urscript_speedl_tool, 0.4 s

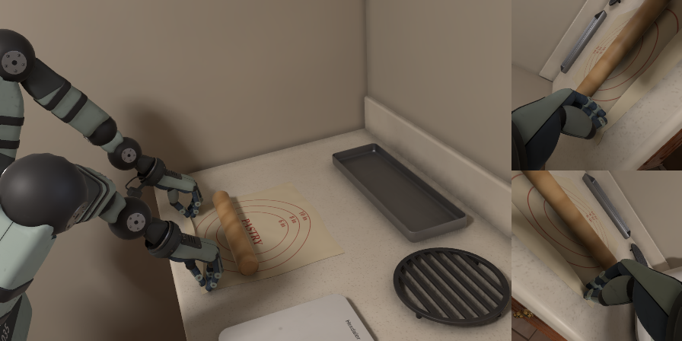R -173 596 685, 0 100 0, 97 0 25, 0, tips 13 31 106, 18 44 106, 4 43 106, -11 39 102. L -235 598 915, 2 100 0, -97 1 -26, 0, tips 14 -37 102, 18 -48 104, 3 -45 103, -11 -44 102. Base. Camera 609, -7 48 87, 99 13 0

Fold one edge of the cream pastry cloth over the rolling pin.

speedl(in_tool([0.001, 0.006, -0.011, 0.00, 0.00, 0.00]), a=5) # right
rq_move(254) # right
set_thumb([0.009, 0.067, -0.038]) # right
set_index([-0.005, -0.036, -0.019]) # right
set_middle([0.002, -0.016, -0.011]) # right
set_ring([0.000, 0.000, 0.000]) # right
speedl(in_tool([0.001, -0.009, -0.010, 0.00, 0.00, 0.00]), a=5) # left
rq_move(255) # left
set_thumb([-0.001, -0.002, 0.000]) # left
set_index([0.000, 0.003, -0.001]) # left
set_middle([0.001, 0.006, 0.001]) # left
set_ring([0.000, 0.004, 0.000]) # left
set_base([0.000, 0.000, 0.000])
